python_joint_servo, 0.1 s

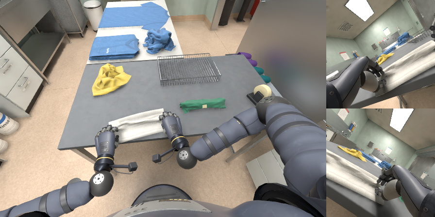R joints 62 29 -125 118 -36 -89 120, 451 -38 871, 63 20 -75, 75 11 66, 14, tips 15 32 124, 21 61 125, 4 61 125, -13 61 122, -28 63 109. L joints 3 49 -65 127 -58 -72 100, 411 176 870, 66 -1 -76, -75 -11 -65, 13, tips 15 -33 124, 21 -61 125, 4 -61 125, -13 -61 122, -28 -63 109. Torso joints 739. Base. Head -6 54. Camera 123 -7 1440, 58 -6 -81, -10 -99 0
right.servo_j([1.085, 0.503, -2.175, 2.057, -0.630, -1.560, 2.092])
right.gripper.move(0.014)
right.move_thumb(0.015, 0.032, 0.124)
right.move_index(0.021, 0.061, 0.125)
right.move_middle(0.004, 0.061, 0.125)
right.move_ring(-0.013, 0.061, 0.122)
right.move_little(-0.028, 0.063, 0.109)
left.servo_j([0.055, 0.861, -1.139, 2.210, -1.013, -1.254, 1.742])
left.gripper.move(0.013)
left.move_thumb(0.015, -0.033, 0.124)
left.move_index(0.021, -0.061, 0.125)
left.move_middle(0.004, -0.061, 0.125)
left.move_ring(-0.013, -0.061, 0.122)
left.move_little(-0.028, -0.063, 0.109)
torso.move(0.739)
base.move(0.000, 0.000, 0.000)
head.move(-0.102, 0.948)

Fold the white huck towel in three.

right.servo_j([1.082, 0.506, -2.174, 2.073, -0.619, -1.566, 2.079])
right.move_thumb(0.015, 0.033, 0.125)
right.move_middle(0.004, 0.062, 0.125)
right.move_ring(-0.013, 0.062, 0.121)
left.servo_j([0.049, 0.863, -1.140, 2.223, -1.008, -1.261, 1.731])
left.move_thumb(0.015, -0.032, 0.124)
left.move_ring(-0.013, -0.062, 0.122)
head.move(-0.105, 0.947)
